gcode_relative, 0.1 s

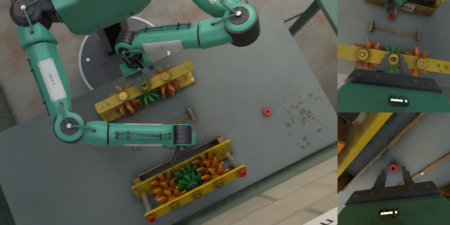R 640 41 36, 0 0 -100, -50 -86 -1, 44. L 401 2 167, 50 1 -86, 1 -100 0, 31. Base. Camera 712 -60 1367, -14 8 -99, 43 90 1

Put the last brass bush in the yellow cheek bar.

T1 G91 G1 X-0.2 Y0.0 Z-2.2
T2 G91 G1 X-0.3 Y0.1 Z-1.0 A0.0 B0.0 C1.1 S0.0
